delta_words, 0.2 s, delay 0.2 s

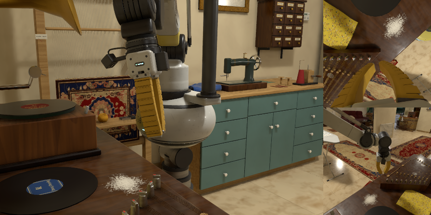R -10 183 620, 16 98 -13, 17 10 98, 12. Camera 343, 0 20 98, 100 0 0

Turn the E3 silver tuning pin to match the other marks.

R left 13 down 29 near 36 tipaway 6 ccw 2 tipleft 8 close 1
